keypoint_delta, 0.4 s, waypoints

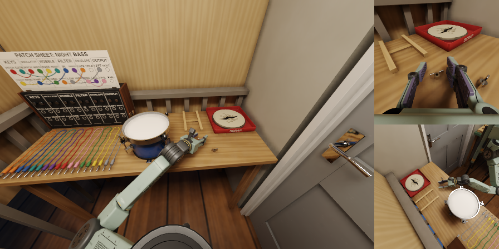R 73 496 501, 53 37 76, 82 3 -58, 46. Head -16 39. Camera 533, 0 63 78, 100 0 0

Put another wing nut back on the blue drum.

R513449520504563454445582471
